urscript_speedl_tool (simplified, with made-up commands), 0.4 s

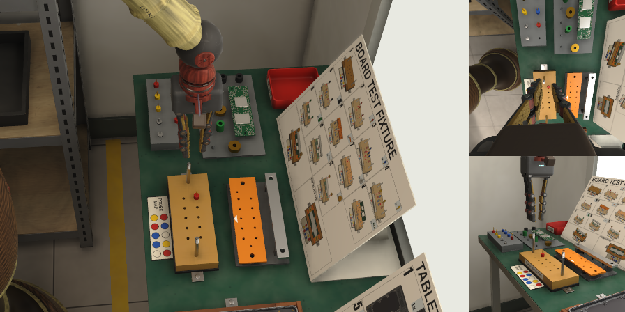R 2 1227 945, 0 100 0, 99 0 13, 22. Camera 1386, 5 80 60, 100 -7 0

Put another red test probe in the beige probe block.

speedl(in_tool([0.210, -0.022, 0.059, 0.00, 0.00, 0.00]), a=5)
rq_move(213)
